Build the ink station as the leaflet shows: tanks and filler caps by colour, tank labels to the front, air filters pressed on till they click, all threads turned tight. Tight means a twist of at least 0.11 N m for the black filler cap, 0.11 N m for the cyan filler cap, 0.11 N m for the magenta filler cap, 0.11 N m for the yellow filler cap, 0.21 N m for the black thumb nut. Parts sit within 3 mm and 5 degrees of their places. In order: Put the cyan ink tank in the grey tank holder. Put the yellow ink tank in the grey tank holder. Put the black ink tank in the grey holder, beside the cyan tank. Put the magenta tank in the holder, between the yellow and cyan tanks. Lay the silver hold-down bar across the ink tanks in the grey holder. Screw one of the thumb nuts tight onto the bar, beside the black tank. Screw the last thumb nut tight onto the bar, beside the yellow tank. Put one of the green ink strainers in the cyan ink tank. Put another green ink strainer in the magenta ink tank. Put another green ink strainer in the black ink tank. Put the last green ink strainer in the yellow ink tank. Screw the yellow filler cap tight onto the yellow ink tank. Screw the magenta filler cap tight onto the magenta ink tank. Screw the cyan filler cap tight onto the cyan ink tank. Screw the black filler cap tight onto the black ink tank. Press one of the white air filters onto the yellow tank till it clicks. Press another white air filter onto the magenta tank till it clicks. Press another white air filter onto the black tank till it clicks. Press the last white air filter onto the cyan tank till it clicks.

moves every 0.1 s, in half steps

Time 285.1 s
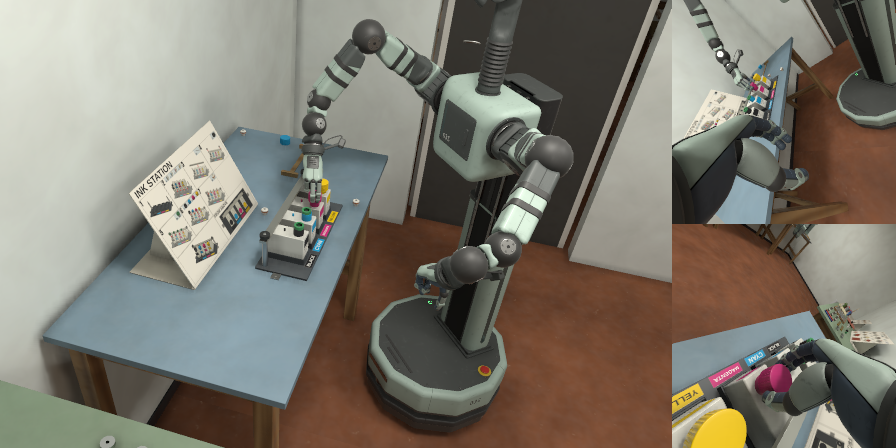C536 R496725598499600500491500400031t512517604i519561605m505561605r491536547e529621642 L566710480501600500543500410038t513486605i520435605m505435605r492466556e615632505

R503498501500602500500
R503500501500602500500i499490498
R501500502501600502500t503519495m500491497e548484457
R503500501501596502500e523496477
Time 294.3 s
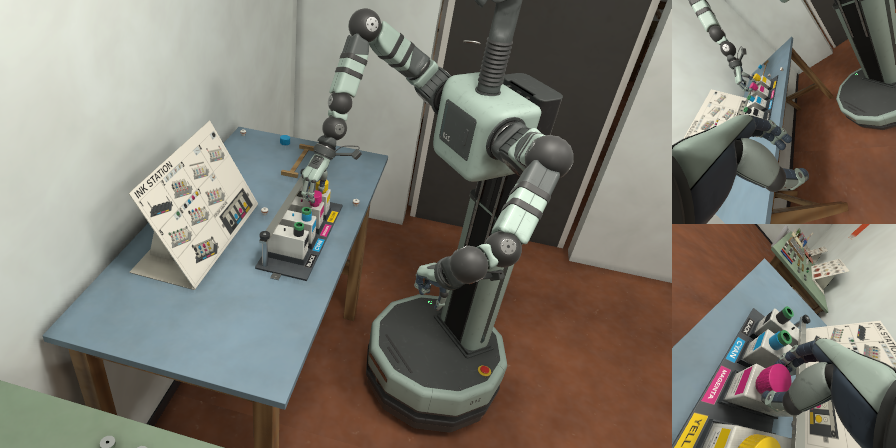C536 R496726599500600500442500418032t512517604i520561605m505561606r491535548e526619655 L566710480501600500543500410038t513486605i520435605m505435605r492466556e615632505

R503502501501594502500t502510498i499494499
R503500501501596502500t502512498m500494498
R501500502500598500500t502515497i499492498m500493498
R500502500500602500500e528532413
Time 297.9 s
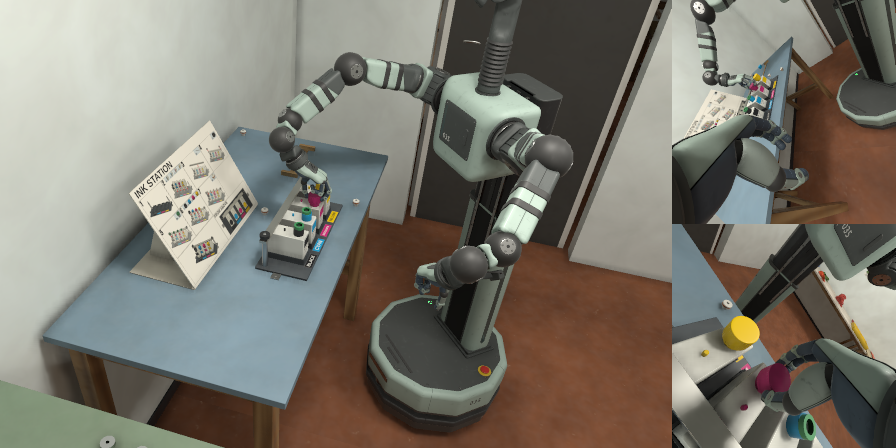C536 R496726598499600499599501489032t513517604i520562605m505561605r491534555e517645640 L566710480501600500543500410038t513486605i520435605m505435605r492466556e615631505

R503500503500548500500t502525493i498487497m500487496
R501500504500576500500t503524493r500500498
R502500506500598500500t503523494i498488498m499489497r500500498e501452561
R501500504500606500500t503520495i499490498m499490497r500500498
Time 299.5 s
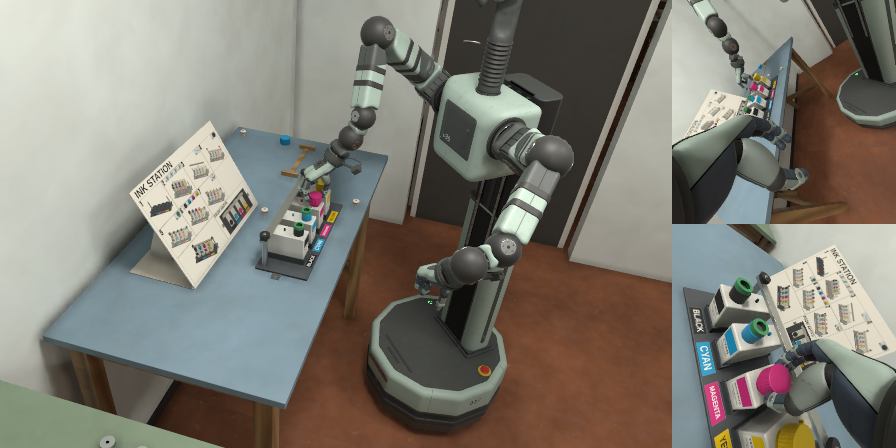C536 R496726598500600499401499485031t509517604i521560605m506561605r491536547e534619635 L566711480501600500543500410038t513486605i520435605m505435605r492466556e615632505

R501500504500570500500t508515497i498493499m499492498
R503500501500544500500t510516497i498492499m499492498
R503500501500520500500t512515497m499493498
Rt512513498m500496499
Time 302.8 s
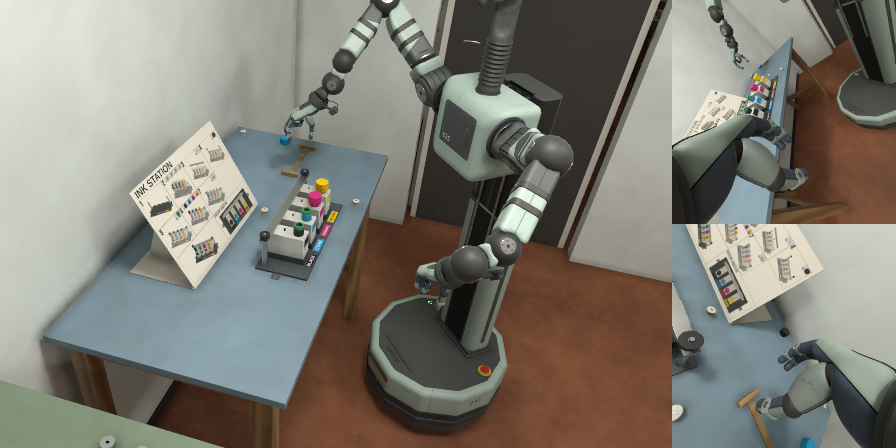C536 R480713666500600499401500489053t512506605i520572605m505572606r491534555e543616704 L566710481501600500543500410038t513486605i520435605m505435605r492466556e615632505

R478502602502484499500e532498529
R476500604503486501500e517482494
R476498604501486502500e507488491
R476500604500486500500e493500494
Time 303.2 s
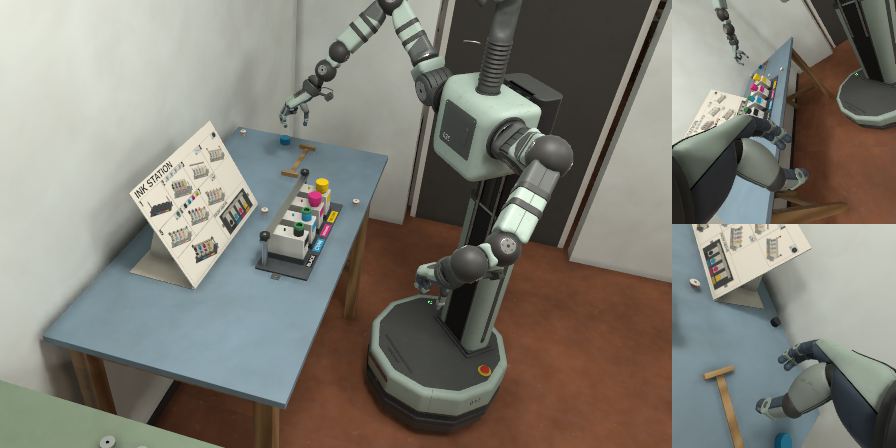C536 R475713689500600499403500478053t512506605i520572605m505572606r491534555e548615707 L566710480501600500543500410038t513486605i520435605m505435605r492466556e615632505

R478510604500488500500e476514494
R478520602501488502500e463528499
R478536597500486500500e451548505
R480550590498488501500e455566523
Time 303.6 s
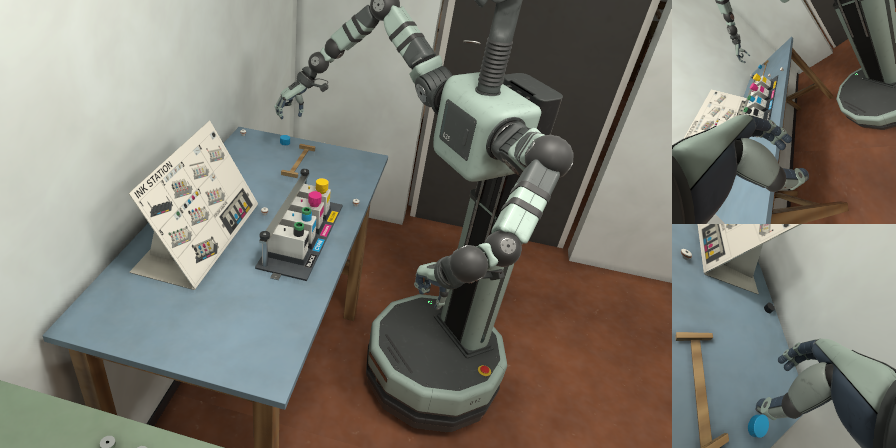C536 R470718711500600500405500468053t512506605i520572605m505572606r491534555e541621707 L566710481501600500543500410038t513486605i520435605m505435605r492466556e615632505

R481564583498490501500
R485570576501490502500
R489568564501490502500
R492560548501494502500
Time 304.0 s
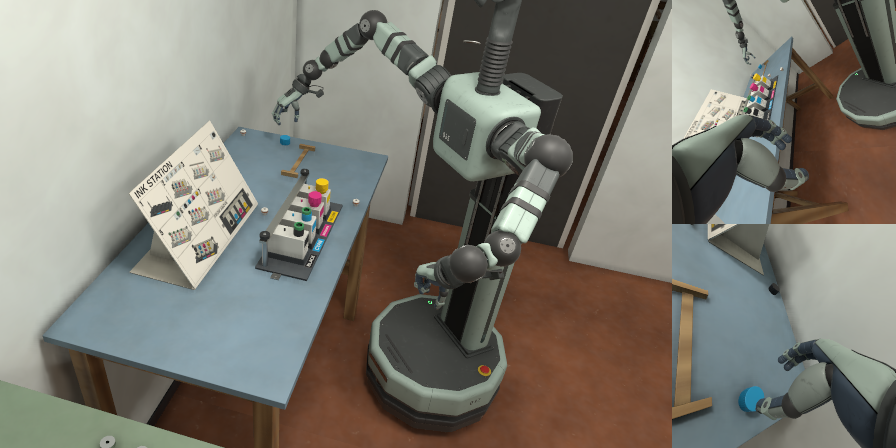C536 R466733728500600500408500460053t512506605i520572605m505572606r491534555e535640717 L565710481501600500543500410038t513486605i520435605m505435605r492466556e615632505

R495542527
R500522511
R503508501500500500500
R502500499
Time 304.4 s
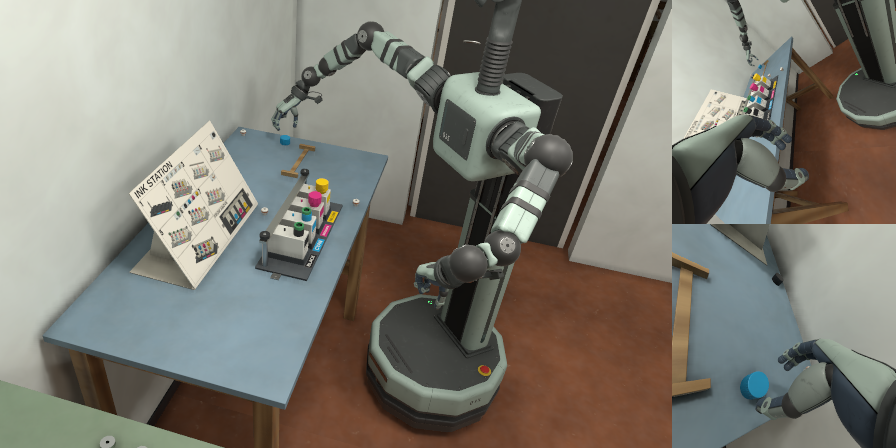C536 R466740732500600500409500459053t512506605i520572605m505572606r491534555e535647719 L565710481501600500543500410038t513486605i520435605m505435605r492466556e615632505

hold
hold
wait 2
R503496497
R502496495
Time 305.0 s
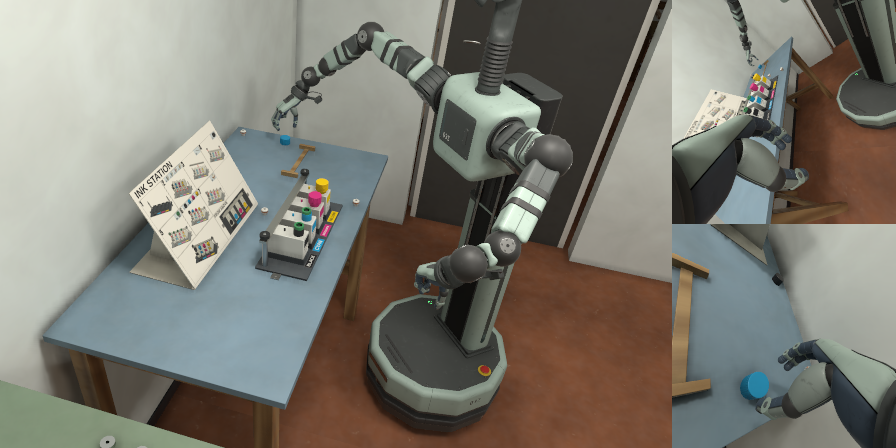C536 R466740732500600500409500459053t512506605i520572605m505572606r491534555e535647719 L565710481501600500543500410038t513486605i520435605m505435605r492466556e615632505

hold
hold
hold
R503508501
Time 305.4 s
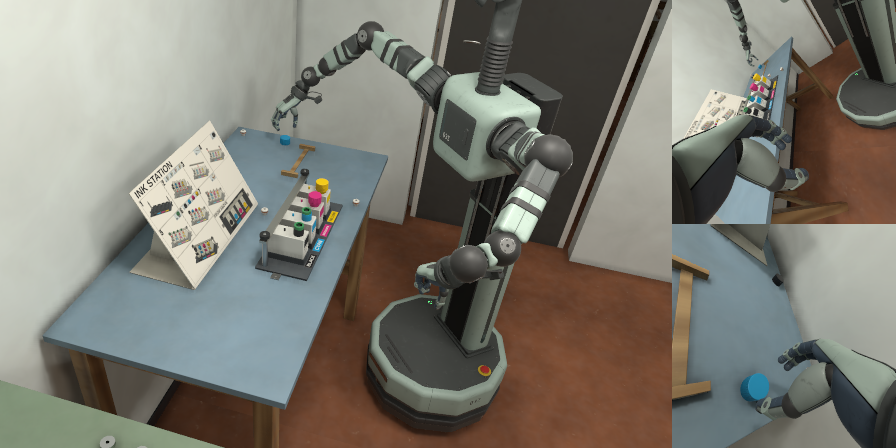C536 R465740731500600500409500459053t512506605i520572605m505572606r491534555e535647719 L565710481501600500543500410038t513486605i520435605m505435605r492466556e615632505

R503520501
R500536500501500502500
R500548500t500501500i500498500m500498500
R501544504t500505500i500495500m500494500
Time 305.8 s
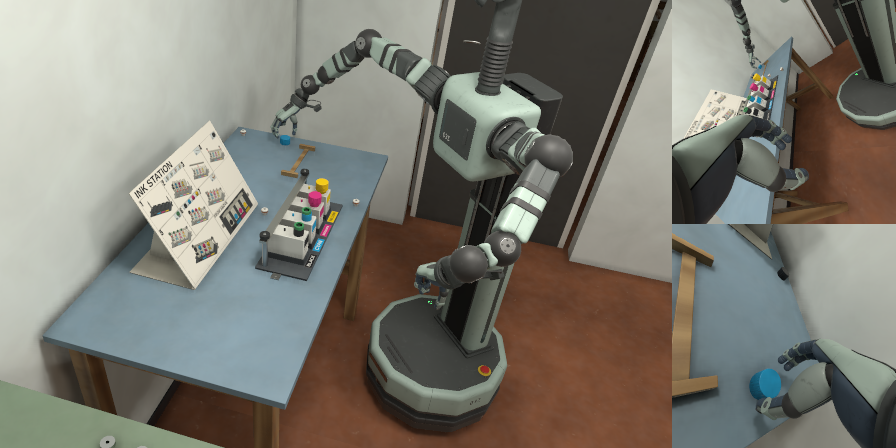C536 R465749732500600500409500459052t513507605i520571605m505571606r491534555e534654720 L565710481501600500543500410038t513486605i520435605m505435605r492466556e615632505

R503532501t500508500i500491500m500491500
R504520499t500511500i500489500
R502510499t500506500i500495500m500494500
Ri500496500m500496500
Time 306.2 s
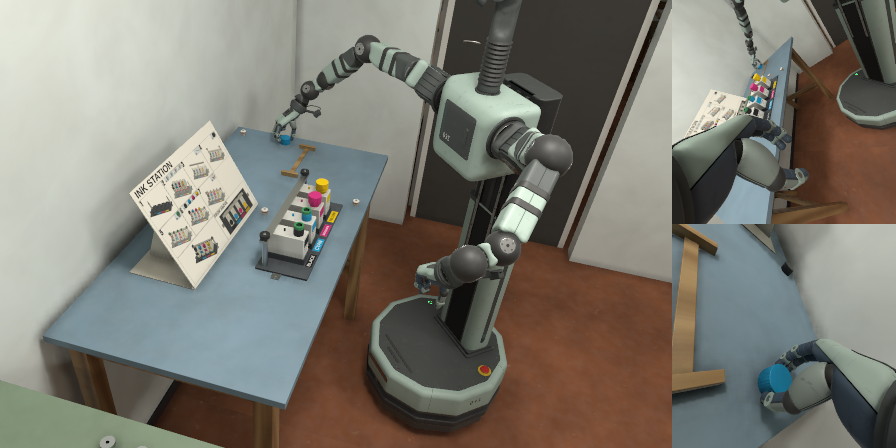C536 R465753732500600500409500459035t513515605i520562605m505562606r491534555e534659721 L566710481501600500543500410038t513486605i520435605m505435605r492466556e615632505

Rt500503499m500497499
Rt501514497i499493499m500493498r500500498
Rt502524493i498488497m500489496
Rt502526492i498487496m500488495r500500497
Rt502526492i499486496m500487495
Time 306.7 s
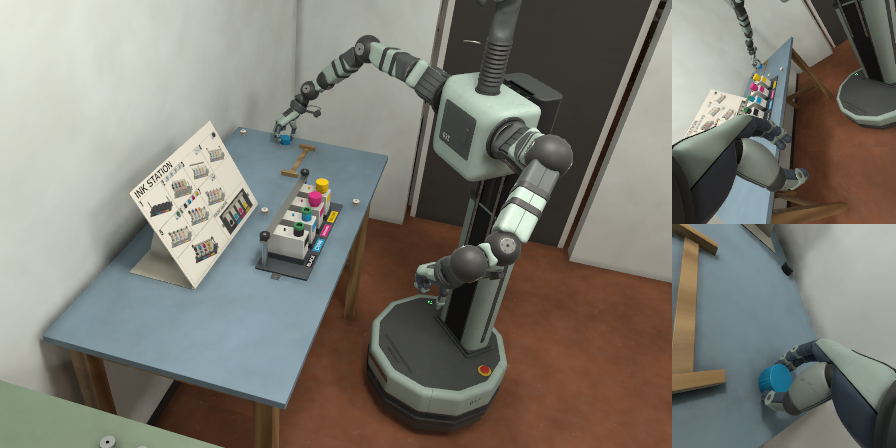C536 R465753732500600500409500459031t513517604i520560605m505561605r491534553e534659721 L565710481501600500543500410038t513486605i520435605m505435605r492466556e615632505

Rt502524493i499487497m500487496r500500498
Rt502522494i499488498m500488497r500500498
Rt502519495i498490498m500490497r500500498
R504490499t502516497i499492499m500492498r500500498
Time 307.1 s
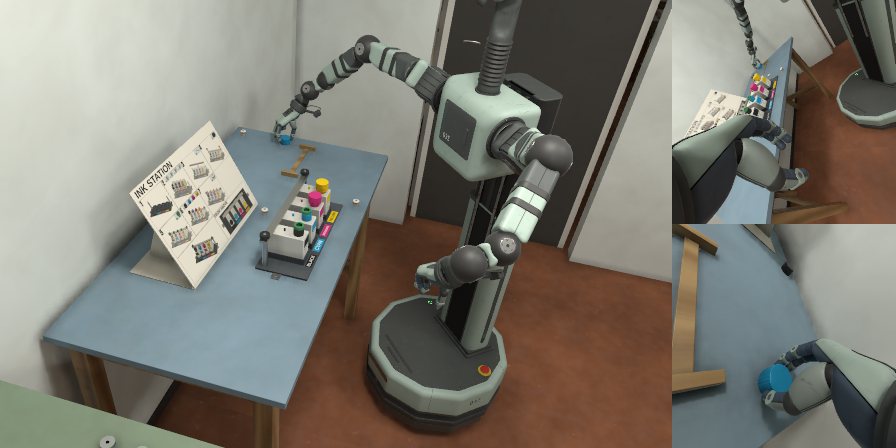C536 R465753732500600500409500459031t512517604i520560605m505561605r491534551e534659721 L566710481501600500543500410038t513486605i520435605m505435605r492466556e615632505

R504478499t501512498i499493499m500493498r500501498
R501456497t501509499i499495499m500495499r500501498
R502438493502496499500t501508499i499496499m500496499r500501498
R507424478500492500500t501507499i499497499m500497499
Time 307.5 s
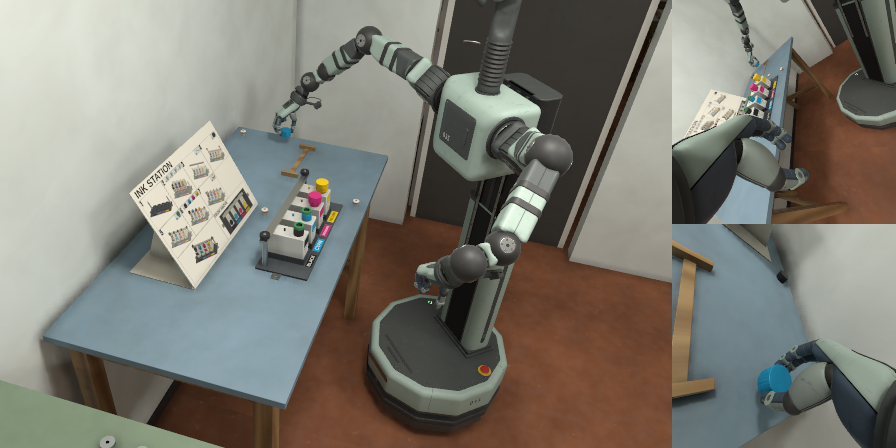C536 R465742730500600501410500457032t513515605i520560605m505561605r491535548e534651719 L565710481501600500543499410038t513486605i520435605m505435605r492466556e615632505

R510414464500486500500
R514412450500480500500t501510498i500496499m500496499
R515418437500474500500t501513498i499494499m500494499
R516426428500470500500t501516497i499492499m499492498
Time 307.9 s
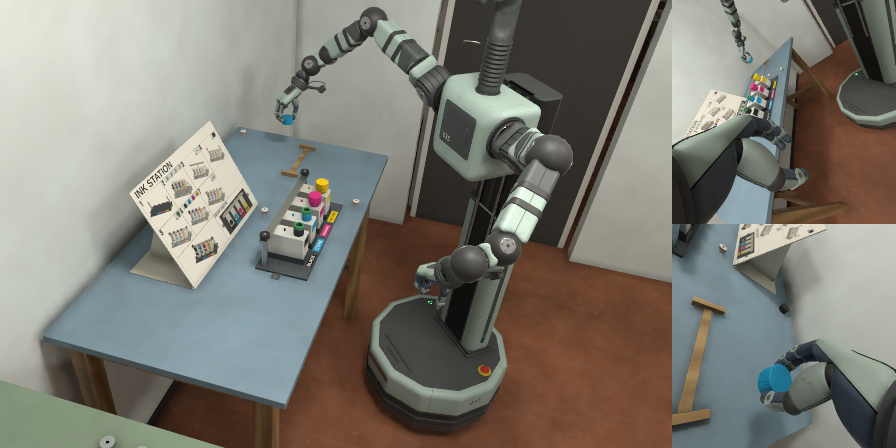C536 R467726720499600501416500445032t513516605i520560605m506561606r491535548e535634713 L566710481501600500543500410038t513486605i520435605m505435605r492466556e615632505

R516432422500468500500t501517496i499491498r500501499e509442467
R517446417499466498500t501516496
R517460413499464498500t501514497i499492498m500493498
R518478410500464500500t501513498i499493499
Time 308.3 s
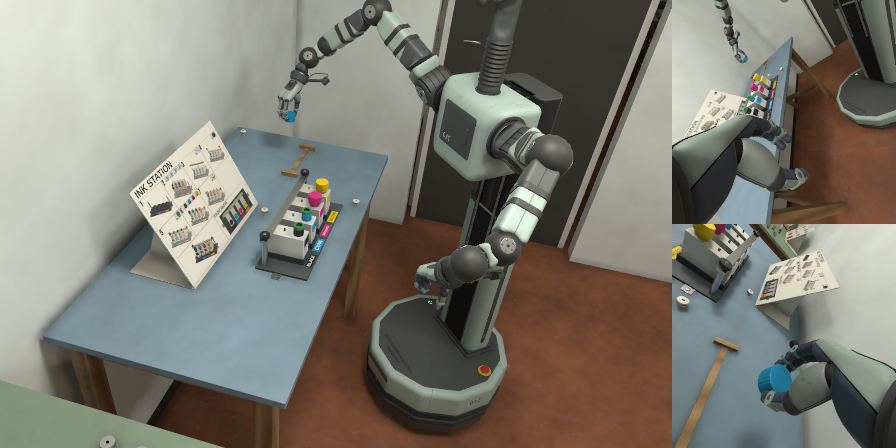C536 R471713699499600501436500423031t513516604i520560605m505561606r491536547e536623705 L566710481501600500543500410038t513486605i520435605m505435605r492466556e615632505

R518490408500464500500t501512498i499494499m500494498
R518498410500464500500
R518498410500464500500t500511498
R519498412499464498500i499495499m500495498
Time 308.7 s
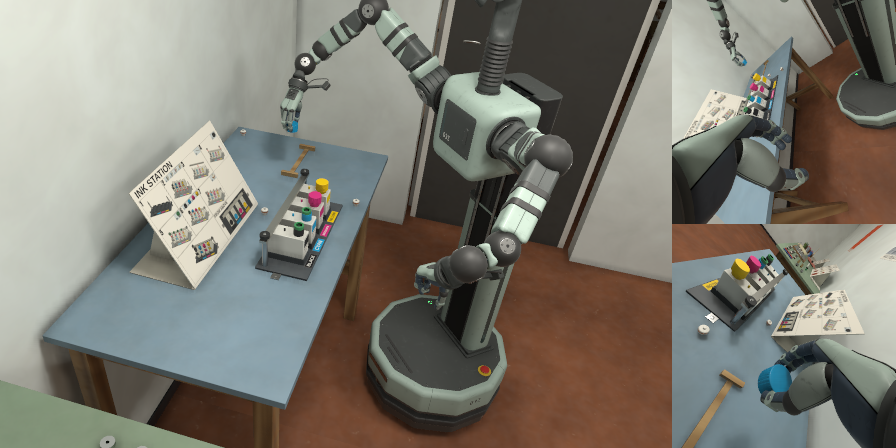C536 R474713679499600501459501409032t513516605i520560606m505561606r491536547e533619696 L565710481501600500543500410038t513486605i520435605m505435605r492466556e615632505

R519500412497464499500t500510498
R518500410498464501500
R516498411500464500500t501511498i500494499
R519498412500464500500t501514497i500493498m500494498
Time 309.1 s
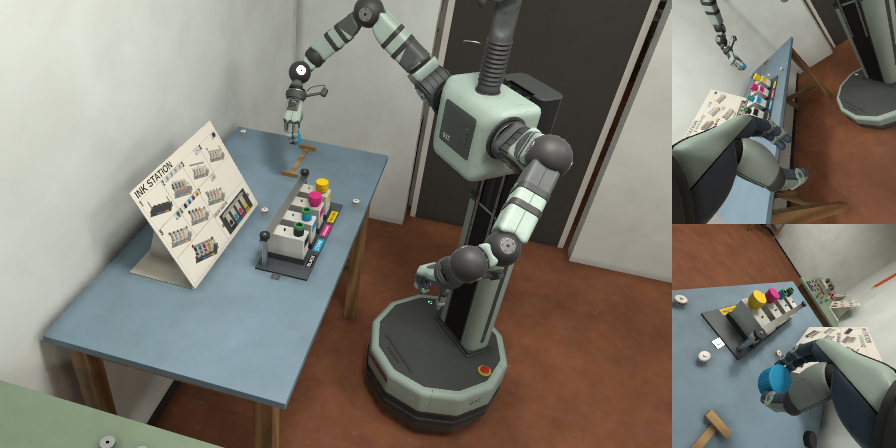C536 R477713659499600501486501401032t512516604i520560606m505561605r491536547e529618686 L566710481501600500543500410038t513486605i520435605m505435605r492466556e615632505

R518498410500464500500t501516497m500493498
R519498412500464500500i499493498
R519498412498464501500
R517498413498466501500t501517496i499492498
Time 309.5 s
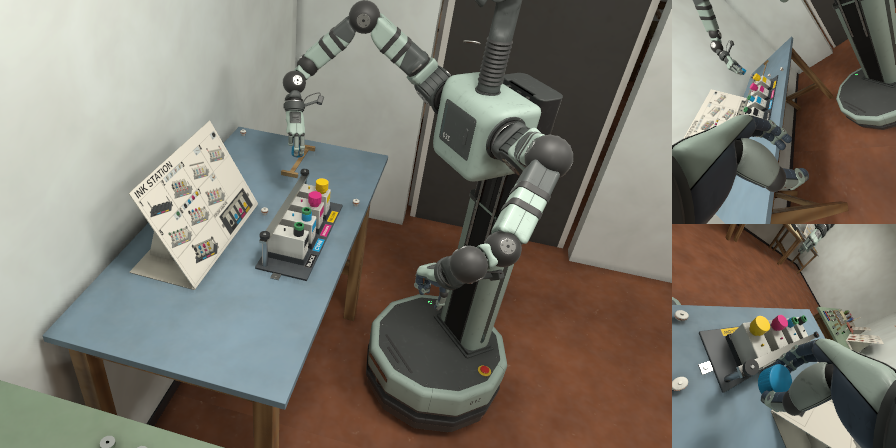C536 R481713639499600500514500401031t512516604i520560605m505561605r491536547e526619675 L566710480501600500543500410038t513486605i520435605m505435605r492466556e615632505

R517500413500466500500
R517500413500464500500
R517498413498464501500
R517498413498464501500
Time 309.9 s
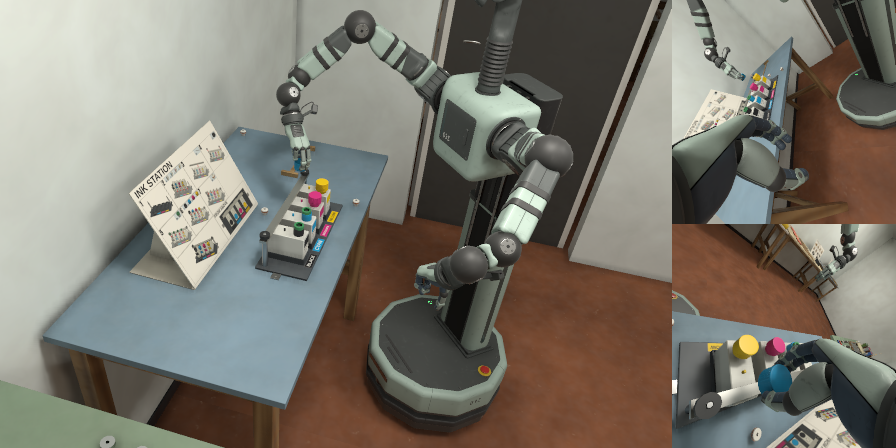C536 R484712619498600500540501409031t512517604i521560605m505561605r491536547e522623663 L566710480501600500543500410038t513486605i520435605m505435605r492466556e615632505

R518498415500464500500t502516497
R519500412500464500500
R519500412500464500500
R518500415500466500500
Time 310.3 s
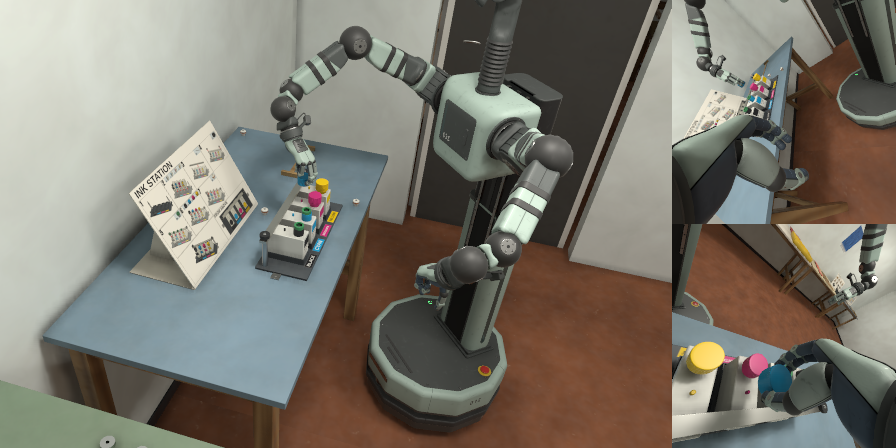C536 R488713598499600501564501423031t512516604i521560605m505561605r491536547e520630651 L566710480501600500543500410038t513486605i520435605m505435605r492466556e615631505

R517502417498466501500
R516514426498470501500t502515497i498493499
R513524438500474500500
R510524458500482500500t502514497
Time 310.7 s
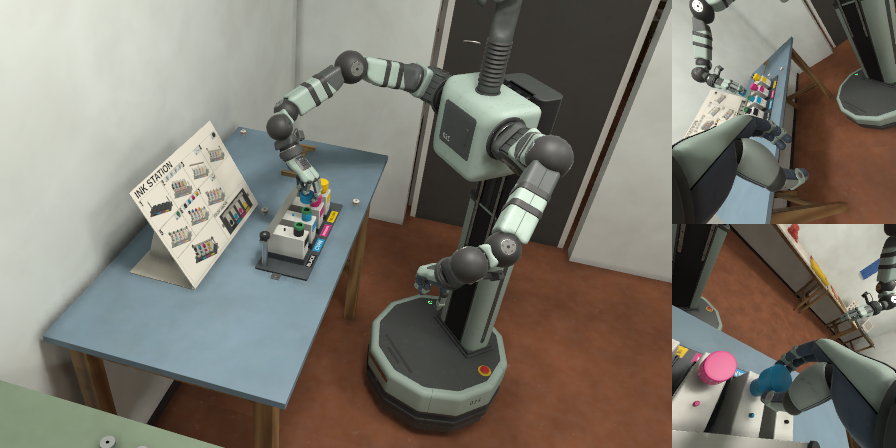C536 R491716582499600500579501439032t513516605i520560605m505561605r491536547e517644641 L566710480501600500543500410038t513486605i520435605m505435605r492466556e615631505

R506520476498490501500t501514497
R505510492498496501500m501494498
hold
hold
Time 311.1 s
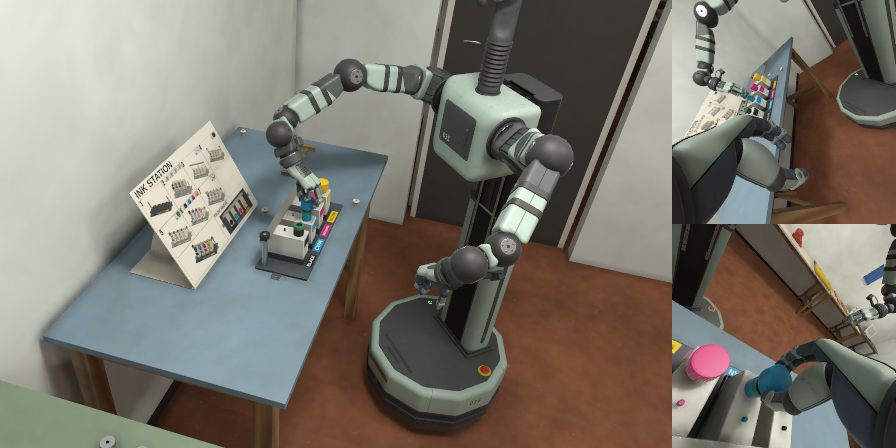C536 R491718580499600500581501442032t513516605i520560605m505561605r491536547e517649638 L566710480501600500543500410038t513486605i520435605m505435605r492466556e615631505

hold
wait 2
R502500506500498500500
hold
R502498506
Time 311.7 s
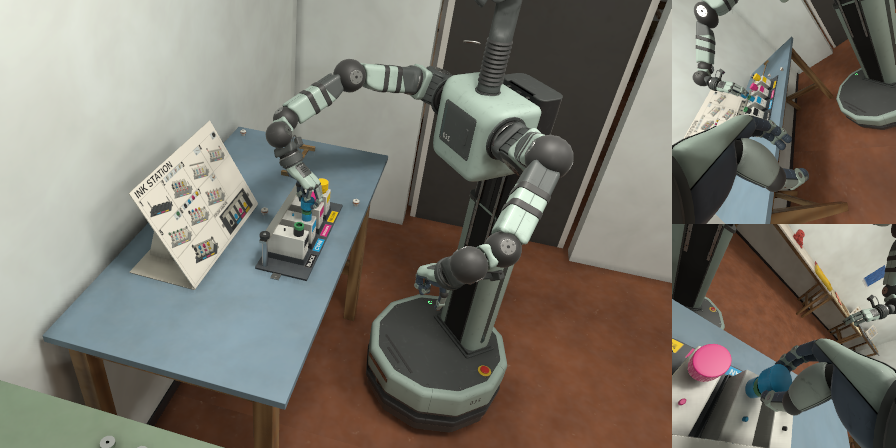C536 R491719580499600500582501442032t513516605i520560605m506561605r491536547e517649638 L566710480501600500543500410038t513486605i520435605m505435605r492466556e615631505

hold
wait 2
R501504504
R501510504
R501518504
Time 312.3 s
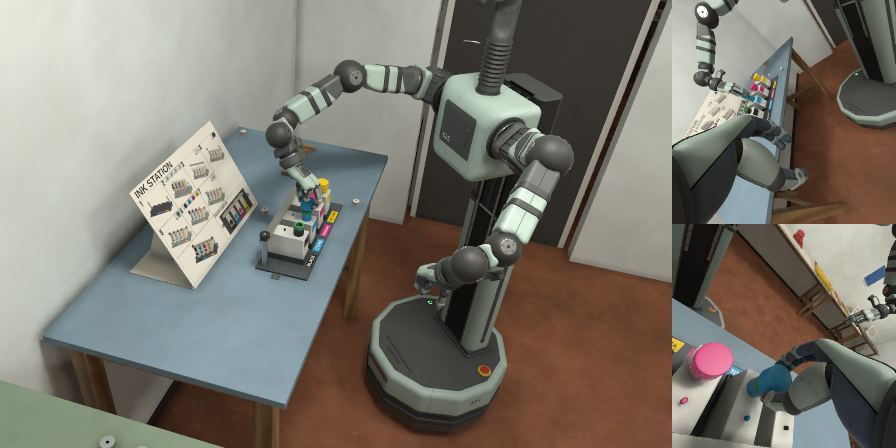C536 R491720580499600500582501442032t513516605i520560605m506561605r491536547e517650638 L566710480501600500543500410038t513486605i520435605m505435605r492466556e615631505

R503524503
R503524503
R501518502
R501510504
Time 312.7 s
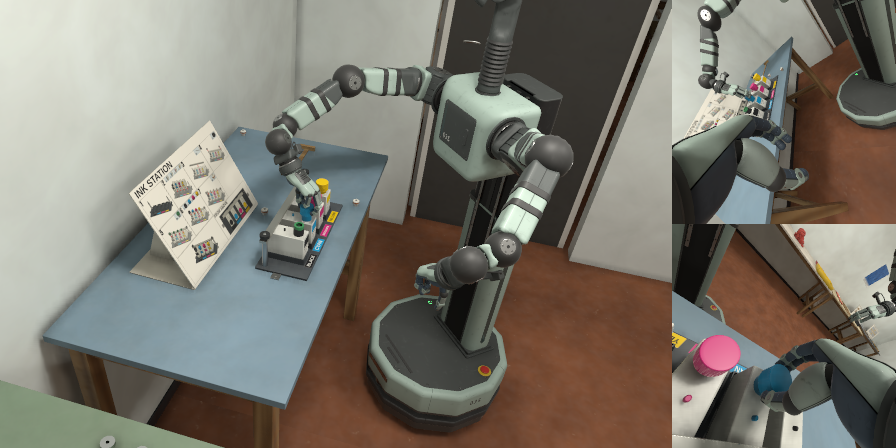C536 R491725580499600500582501442032t513516604i520560605m506561605r491536547e517653637 L566710480501600500543500410038t513486605i520435605m505435605r492466556e615631505

R503504503
hold
hold
R503502503500522500500t500515497i500492498m499493499
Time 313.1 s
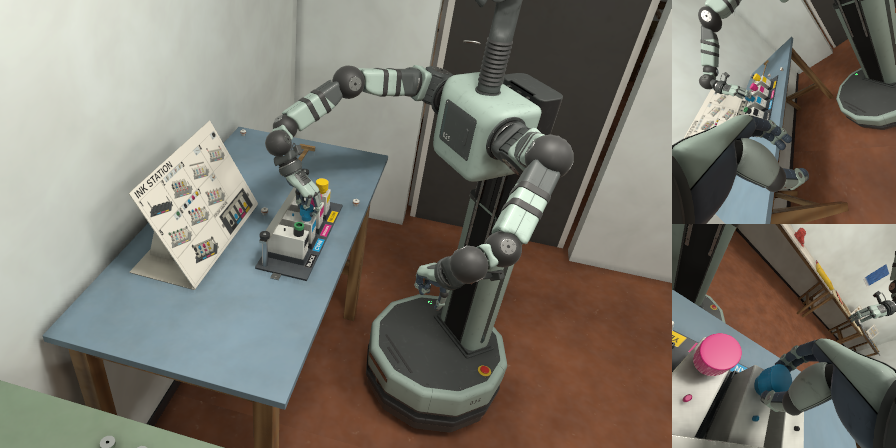C536 R491725580498600500580501441032t513516604i520560605m506561605r491536547e517654637 L566710480501600500543500410038t513486605i520435605m505435605r492466556e615631505

R503502501500548500500
R503500501499576498500
R503500503499596498500e525412516
R501502504500604500500
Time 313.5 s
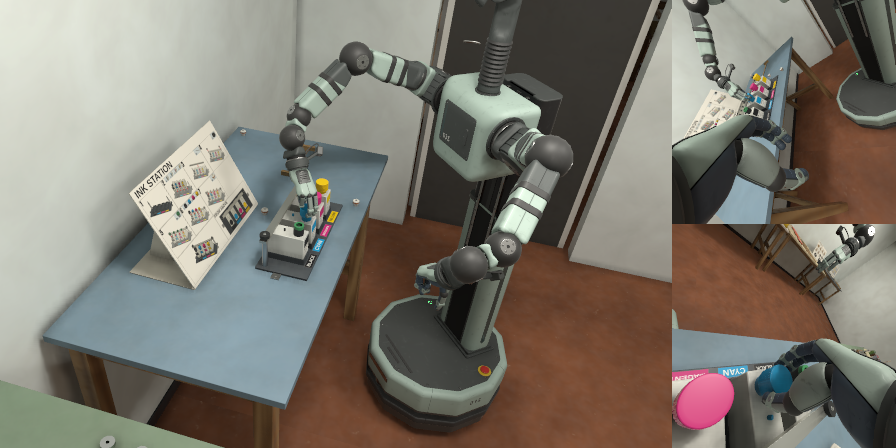C536 R491725580499600500531500405031t511516604i521559605m505561606r491536547e520637639 L566710480501600500543500410038t513486605i520435605m505435605r492466556e615632505

R501500504501604502500t503513498i499494499m500494499
R501500502501604502500i499495499
R501500502500604500500t504512498m500495498
R501500504500604500500t503511498
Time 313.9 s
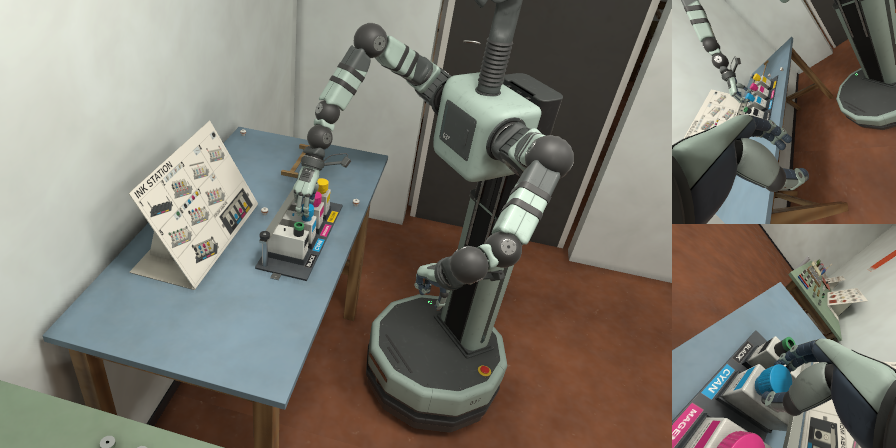C536 R491725580499600500454500411032t512516604i521560605m505561606r491536547e529624638 L566710480501600500543500410038t513486605i520435605m505435605r492466556e615632505

R501502504500604500500
R501502502500604500500t502512498m500495499
R500500500501604502500t502514497i498493498m500494498e540514434
R500500500501604502500t502516496i498492498m500493498e511536449
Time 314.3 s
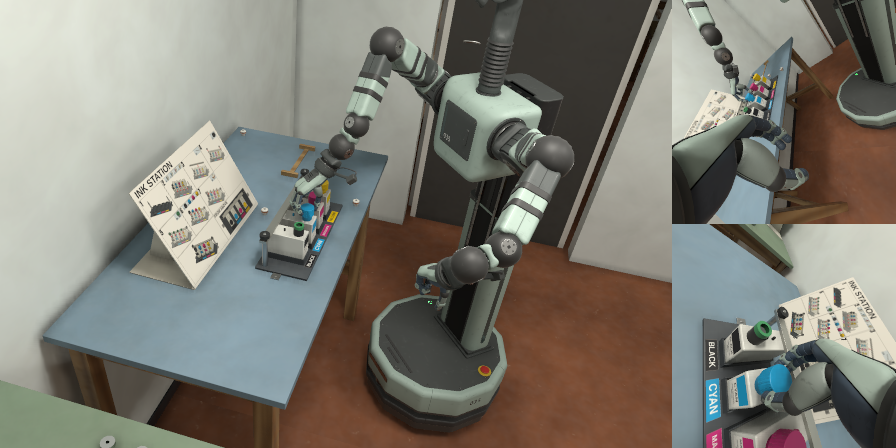C536 R491725580499600500408499461032t512516604i521560605m505561605r491536547e539622626 L566710480501600500543500410038t513486605i520435605m505435605r492466556e615632505

R500500500500602500500t502512498i499494499m500495499e494554455
R501500502500584500500t501504500i500498500m500498500e494554460
R504500501500560500500t500499500i501500500m500501500e493548470
R504498501500532500500i500501500
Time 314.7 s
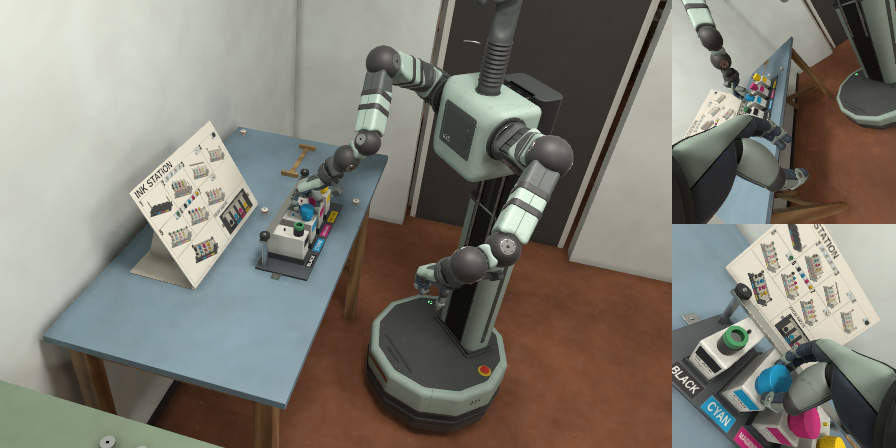C536 R491725580499600499403499525034t512515605i521561605m505562606r491536547e538631619 L565711480501600500543500410038t513486605i520435605m505435605r492466556e615631505

R503498503500508500500t500499500i500501500m500501500
R501498504500480500500i500501500m500501500
R501498504500456500500t500497500i500503500m500503500
R501500504500430500500t500494500i500508500m500507500r500499502
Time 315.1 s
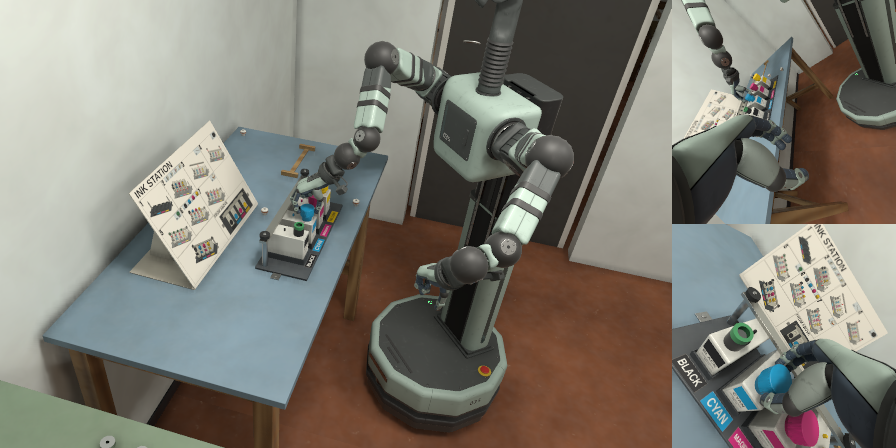C536 R491725580499600500400499503038t512513605i521563605m505564606r491536547e536630621 L566710480501600500543500410038t513486605i520435605m505435605r492466556e615631505

R501500502499410498500i499507500r500499504
R501498504499402498500r500499504
R501498504498400501500t501499500r500499505
R501498502498400501500r500499504
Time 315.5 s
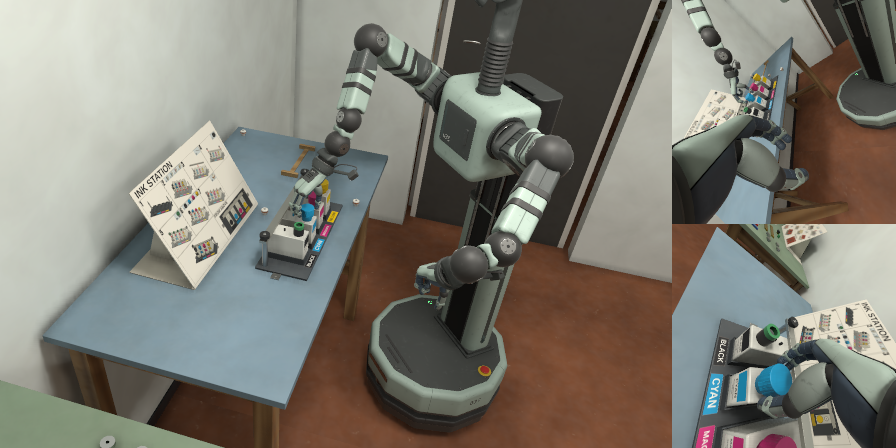C536 R491725580499600500424499435048t512509605i520569605m505570606r491535552e529624637 L566710480501600500543500410038t513486605i520435605m505435605r492466556e615631505

R501498502499400498500r500499504
R501498502499400498500m501500500
R501500504497400499500
R501500504497398499500
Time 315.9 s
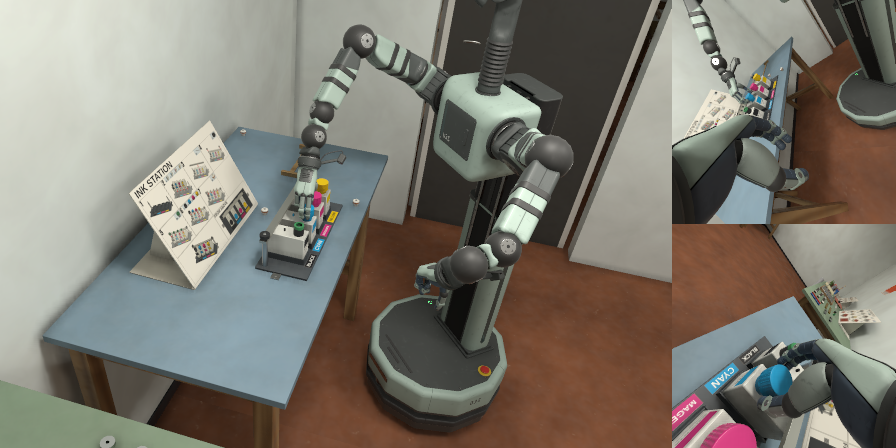C536 R491725580499600500490500401048t513509605i520569605m506570606r491534555e522628647 L566710480501600500543500410038t513486605i520435605m505435605r492466556e615632505

R499498504498398501500t500502500i500498500m500498500
R499498504500400500500t500505500i500495500m500495500
R501500504500404500500m500495500
R501500504500422500500t500505500i500495500m500494500
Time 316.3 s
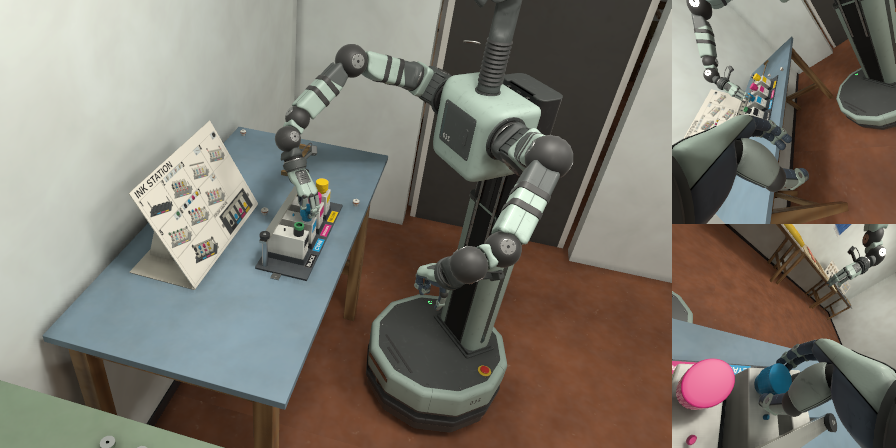C536 R491725580498600500560501420040t513513605i520565605m506565606r491534555e518640643 L566710480501600500543500410038t513486605i520435605m505435605r492466556e615632505

R501500504500444500500t500504500i500495500m500494500
R504498505500470500500t500504500i500495500
R504498505t500504500i500499500
Rt500505499i500498499m500497499
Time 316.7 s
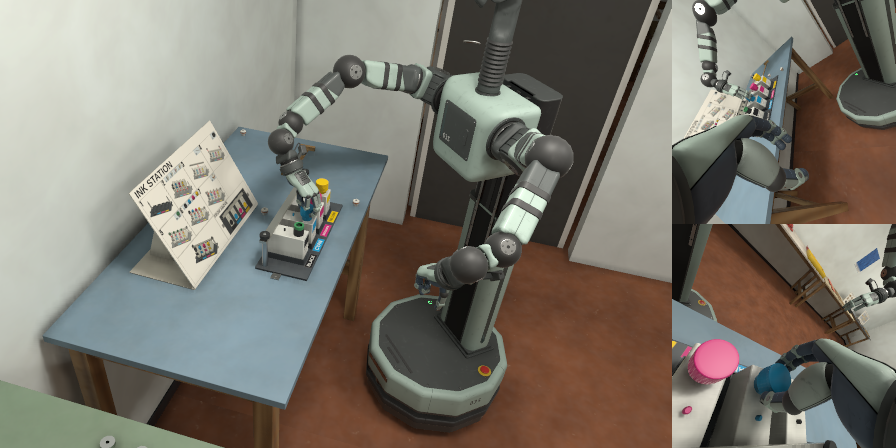C536 R491725580498600500574501433034t513515605i520562606m506561606r491534555e517647640 L566710480501600500543500410038t513486605i520435605m505435605r492466556e615631505

Rt501515496i499493498m500493497r500500498
R503500503500504500500t502524493i499488497m499488495
R503500501500522500500t502525493i499487498m499488496r500500497
R503498501500544500500t502526492i498486497m499487495
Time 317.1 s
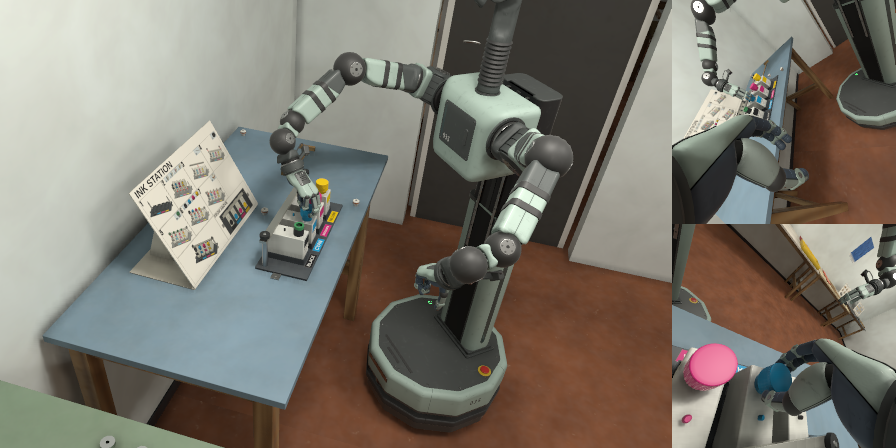C536 R491726580499600500566501425031t513517604i520561605m505560605r491534553e517645641 L565710480501600500543500410038t513486605i520435605m505435605r492466556e615631505

R503498503500570500500t502525493i498487497m500487496r500500498
R501500504500590500500t502523494i498489498m500489497r500500498e510444535
R501500504500598500500t502520495i499491498m500491497r500500498
R501498504500598500500t502517497i499493499m500493498r500500498
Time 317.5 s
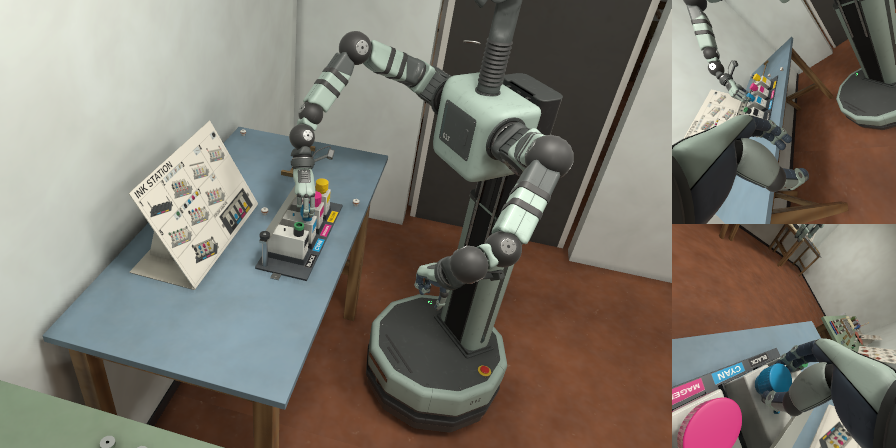C536 R491725580499600500503500400031t512517604i520560605m505560605r491534550e520633647 L566710480501600500543500410038t513486605i520435605m505435605r492466556e615632505

R501500502500598500500t502513498i499494499m500494498r500501498
R503500501500600500500t502510498i499495499m501495498r500501498
R503500501500600500500t502508498i499496499m501496499r500501498
R503500501501600502500t502507499i500497499
